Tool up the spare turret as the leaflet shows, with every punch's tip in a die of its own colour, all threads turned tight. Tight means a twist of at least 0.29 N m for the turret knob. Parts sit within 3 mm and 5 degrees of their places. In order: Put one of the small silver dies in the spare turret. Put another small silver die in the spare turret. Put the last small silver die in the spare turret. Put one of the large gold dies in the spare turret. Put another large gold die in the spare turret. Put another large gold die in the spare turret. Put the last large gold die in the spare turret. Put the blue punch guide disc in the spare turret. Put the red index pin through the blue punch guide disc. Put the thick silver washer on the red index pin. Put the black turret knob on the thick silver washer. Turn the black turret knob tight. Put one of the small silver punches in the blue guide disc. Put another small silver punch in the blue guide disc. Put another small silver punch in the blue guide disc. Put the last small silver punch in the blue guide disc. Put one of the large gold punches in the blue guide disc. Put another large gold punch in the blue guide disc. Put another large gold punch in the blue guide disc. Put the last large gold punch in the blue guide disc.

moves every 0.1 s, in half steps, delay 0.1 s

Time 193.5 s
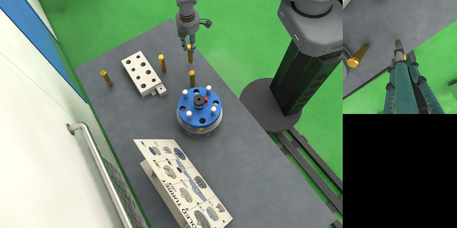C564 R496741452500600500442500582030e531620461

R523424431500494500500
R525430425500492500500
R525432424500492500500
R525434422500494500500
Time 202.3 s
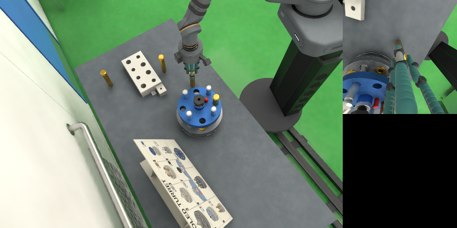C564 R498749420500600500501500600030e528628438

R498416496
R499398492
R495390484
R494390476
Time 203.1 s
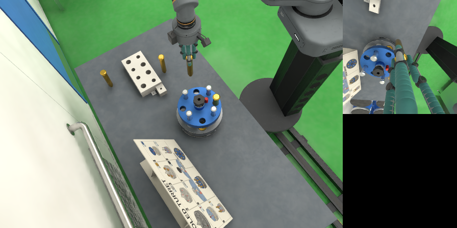C564 R496708411500600500500500600030e541611440

R479434418
R480450412
R478466410
R478480410
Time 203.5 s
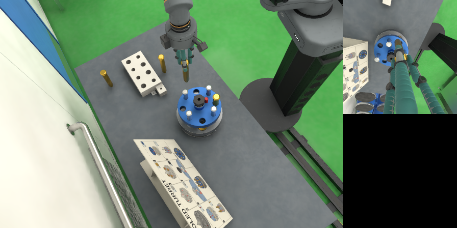C564 R492696396501600500500500600030e540613429

R480502414
R481524423
R486550441500500502500
R491566461
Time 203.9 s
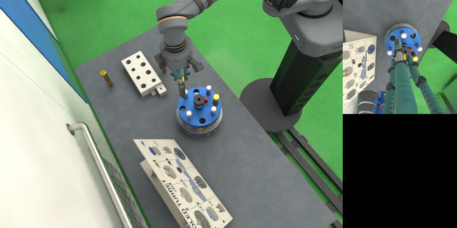C564 R488697378501600500500500600030e535624413

R493566480
R496554494
R500528500
hold
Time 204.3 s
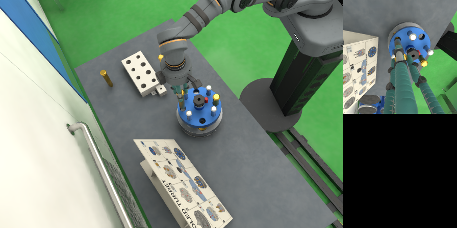C564 R487711372500600500500500600030e532631408

hold
hold
R500502502500500498500
R500506502
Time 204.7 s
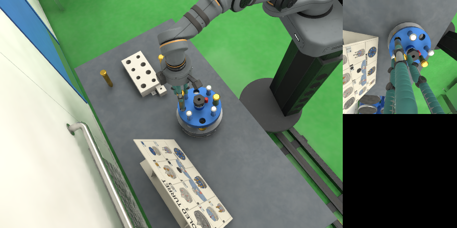C564 R487712372500600500501500600030e532631409

R500510502500500498500
R500512502
R500514500
R502518500
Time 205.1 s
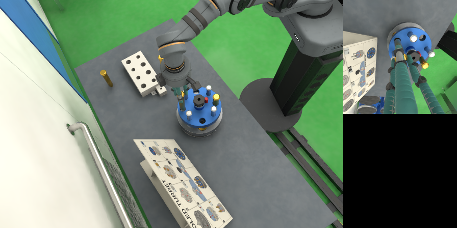C564 R486715372502600500500500600030e531633408

R502524500
R502528500
R500532500
R500532500
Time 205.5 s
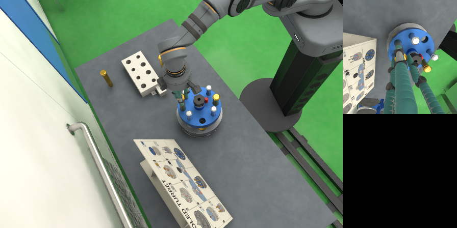C564 R487722372502600500500500600030e530635408

R500532500
R502530500
R502526500e494518502
R502520500
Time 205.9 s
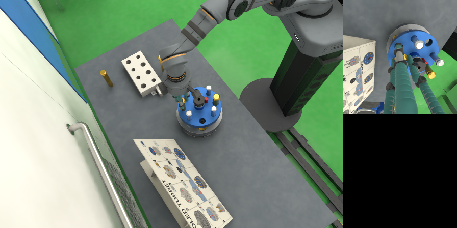C564 R486728372502600500501500600030e529638408

R500516502
R500514500
R502506500
hold
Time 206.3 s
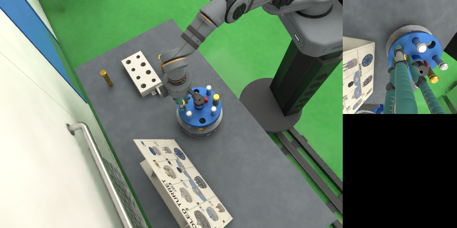C564 R486733372502600500501500600030e528641408

hold
hold
R500502500500500500510
R500502500500500500507
hold
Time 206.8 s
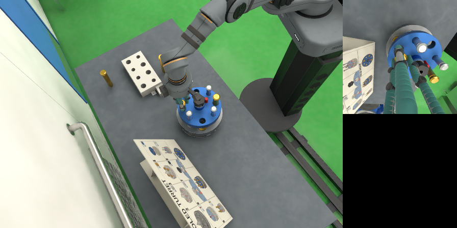C564 R487733372501600500501500600030e528640408

hold
R500496500
R500478500
R500460504
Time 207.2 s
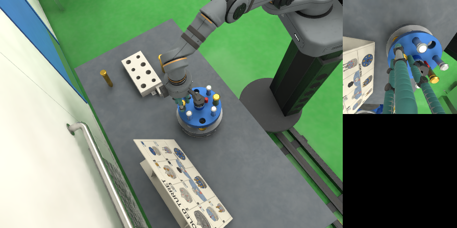C564 R487733372501600500501500600037e528640408

R495454518
R488460535502498500515
R478478565
R470494586500498498500
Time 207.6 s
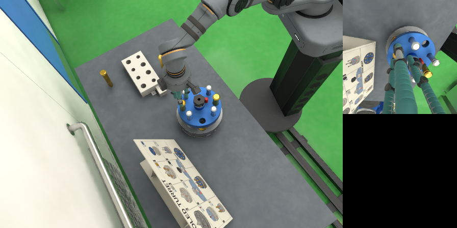C564 R485724375501600500500500600038e529635411

R465502598500498500500
R467508598500496500500
R472510588
R473510580500498500500
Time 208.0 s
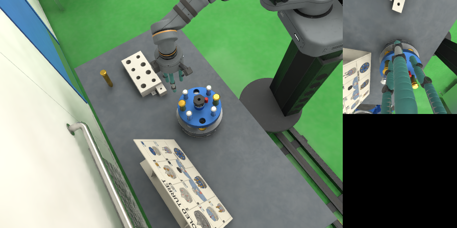C564 R479724393501600500498500600052e526632424

R473512576500498500500
R473514578500498500500
R470516586500498500500
R468518592500498502500
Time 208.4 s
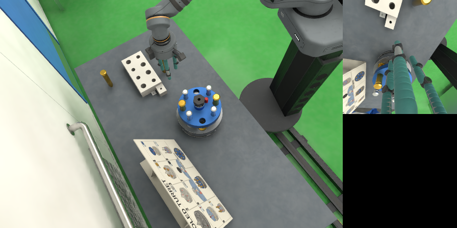C564 R472727412501600500496500600052e522632435

R468520594500496502500
R468522594
R470526586500498500500
R473530574
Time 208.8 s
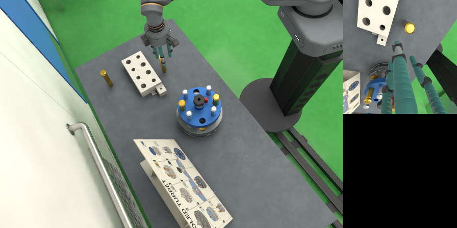C564 R465731433500600499494501600052e518635447

R480532555502498502500
R488528533
R495516516
hold
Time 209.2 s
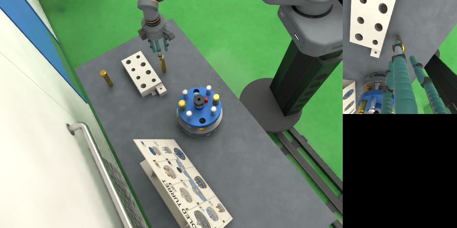C564 R461738445500600500492500600052e514641454

R500500500500500500500
hold
hold
R498512498
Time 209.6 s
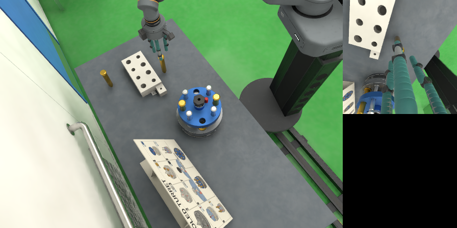C564 R461738446500600500492500600052e514641454

R498526498
R498538500
R498540500500500500490
R500536500
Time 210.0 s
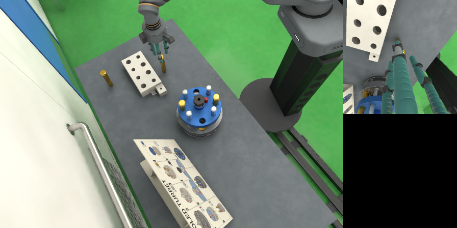C564 R460744445500600500492500600052e513644454

R500526500
R500514500
hold
hold
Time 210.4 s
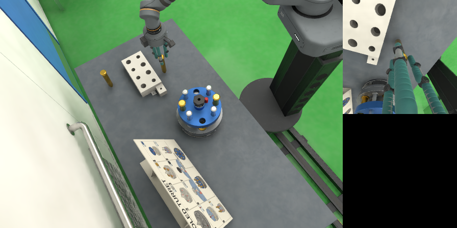C564 R460749445500600500492500600042e512648454

R500500500500500500480
hold
hold
hold
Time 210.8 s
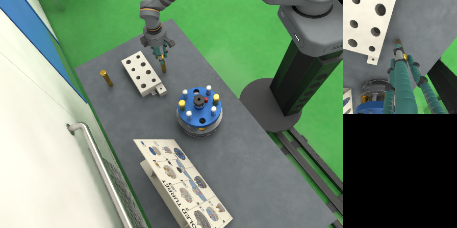C564 R460749445500600500492500600032e512648454

hold
hold
hold
hold
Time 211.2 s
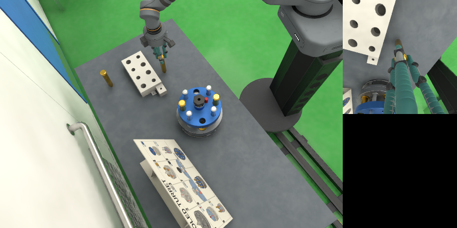C564 R460749445500600500492500600030e511648454

R500476500500498500500
R502448496500494500500
R505420488500490502500
R514402477500488502490e526444496
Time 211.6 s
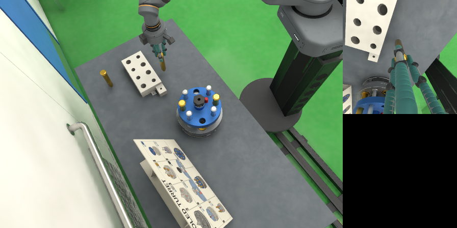C564 R460744445500600500490500600030e513645454

R521398459500486500500e531442484
R528406446500484500500e532444474
R535418432500484500500
R539424424500484498500
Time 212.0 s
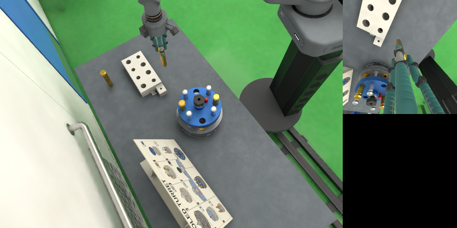C564 R465722436499600500479500598030e519632451

R541432419500484498500
R544440415500484500500
R546448413500484500500
R548450411498484500500
